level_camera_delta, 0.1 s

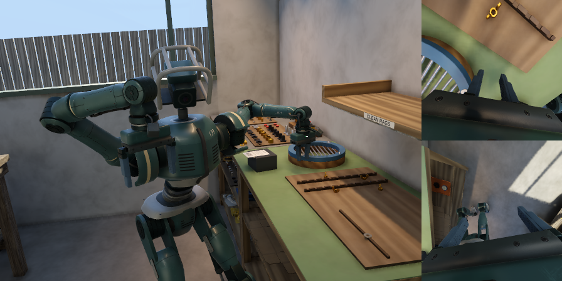R -168 308 779, 0 100 0, -80 0 -60, 110. L 392 548 1484, 1 100 0, -89 1 -45, 36. Base. Camera 623, -2 28 96, 100 7 0

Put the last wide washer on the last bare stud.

R500500500 L497514445500500500500 B500500500
